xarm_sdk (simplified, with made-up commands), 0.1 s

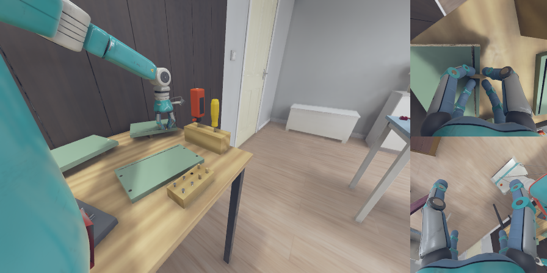R 306 -457 529, 0 0 -100, 0 100 0, 126, tips 0 -73 123, 72 0 123, 0 72 123, -72 0 123. L 431 629 52, -1 0 -100, 43 -90 -1, 22, tips 0 18 122, 18 0 123, 0 -17 123, -17 0 122. Base. Head 46 26. Camera 141 66 291, 63 65 -43, 72 -70 0
right.set_servo_cartesian([305.6, -457.3, 529.5, -180.0, 0.0, -180.0])
right.set_gripper_position(850)
right.move_thumb(0.0, -72.6, 123.2)
right.move_index(72.4, 0.0, 123.3)
right.move_middle(0.0, 72.4, 123.3)
right.move_ring(-72.4, 0.0, 123.3)
left.set_servo_cartesian([430.9, 628.7, 51.8, -179.7, 0.2, 25.4])
left.set_gripper_position(146)
left.move_thumb(0.0, 17.6, 122.2)
left.move_index(17.5, 0.0, 122.6)
left.move_middle(0.0, -17.5, 122.9)
left.move_ring(-17.0, 0.0, 122.2)
base.move(0.0, 0.0, 0.0)
head.move(45.8, 25.7)

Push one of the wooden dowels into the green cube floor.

right.move_index(72.3, 0.0, 123.3)
right.move_ring(-72.3, 0.0, 123.3)
left.set_servo_cartesian([431.0, 628.7, 52.1, -179.7, 0.1, 25.4])
left.set_gripper_position(173)
left.move_thumb(0.0, 20.3, 122.9)
left.move_index(20.0, 0.0, 122.7)
left.move_middle(0.0, -19.5, 122.9)
left.move_ring(-19.6, 0.0, 123.3)
head.move(45.7, 25.7)
